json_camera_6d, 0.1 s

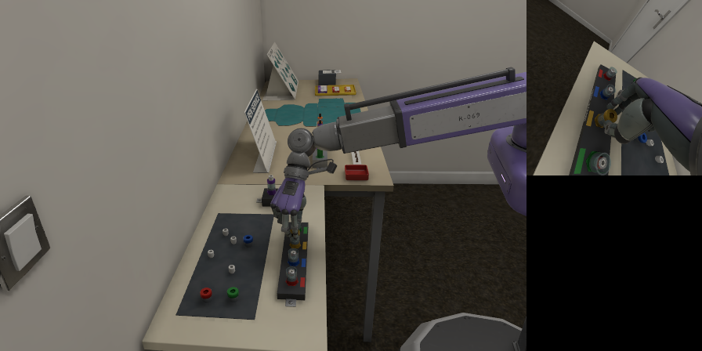R 82 144 1037, 7 89 46, -42 44 -79, 19, tips 15 30 121, 24 64 123, 6 64 123, -8 28 65, -17 31 57. Base. Camera 671, -6 -89 -46
{"arm": {"position": [0.082, 0.144, 1.037], "rotation": [0.905, 0.139, -0.402, -0.420, 0.444, -0.791], "gripper": 0.019, "thumb": [0.015, 0.030, 0.121], "index": [0.024, 0.064, 0.123], "middle": [0.006, 0.064, 0.123], "ring": [-0.008, 0.028, 0.065], "little": [-0.017, 0.031, 0.057]}, "base": [0.000, 0.000, 0.000]}

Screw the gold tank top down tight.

{"arm": {"position": [0.083, 0.145, 1.038], "rotation": [0.585, 0.343, -0.735, -0.809, 0.315, -0.496], "gripper": 0.004, "thumb": [0.016, 0.044, 0.117], "index": [0.023, 0.057, 0.121], "middle": [0.006, 0.057, 0.120], "ring": [-0.008, 0.028, 0.063], "little": [-0.017, 0.031, 0.057]}, "base": [0.000, 0.000, 0.000]}
